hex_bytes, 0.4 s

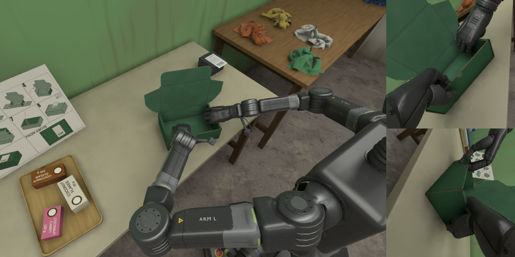R 170 842 704, -23 81 55, -94 -3 -35, 6, tips 13 39 122, 21 59 124, 4 60 124, -12 60 122, -28 62 109. L 41 811 547, 0 99 11, 3 11 -99, 0, tips 17 -45 123, 20 -59 125, 4 -54 125, -12 -50 121, -28 -52 110. Base. Camera 1644, 8 79 61, 100 -10 0

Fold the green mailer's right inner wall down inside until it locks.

7AB81C7CE8038077FEE0A7EF7B88118018418027FF83B8077FF83D8027FF8208007E27DB79B7FC8057FFF977F78AF83780A77C8207EF7A78167FF7CE8078027DC800800800800
